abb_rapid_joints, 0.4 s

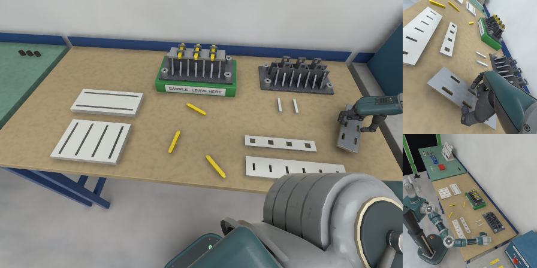R joints 116 128 -106 67 109 -85 -88, 122 -680 28, -1 -3 -100, 90 44 -2, 31, tips 17 16 114, 15 78 114, 6 45 63, -10 42 56, -22 41 51. Torso joints 683. Base. Head -35 56. Camera 108 -49 542, 46 -32 -83, -57 -82 -1
MoveAbsJ [116.2,128.0,-105.7,66.6,109.1,-84.9,-87.7], vmax, fine, tool0;
g_MoveTo 30.9;
Set_thumb [16.7,15.7,114.1];
Set_index [14.8,78.3,114.4];
Set_middle [6.0,45.1,63.1];
Set_ring [-10.1,42.4,56.1];
Set_little [-21.7,41.5,51.2];
Set_torso [682.8];
Set_base [0.0,0.0,0.0];
Set_head [-35.0,56.0];

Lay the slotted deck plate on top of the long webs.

MoveAbsJ [115.7,127.5,-104.9,66.9,109.2,-85.2,-86.9], vmax, fine, tool0;
g_MoveTo 16.0;
Set_thumb [15.7,39.7,106.2];
Set_index [18.8,54.3,105.4];
Set_middle [6.0,44.3,63.6];
Set_ring [-10.0,42.5,55.9];
Set_little [-21.2,41.2,51.4];
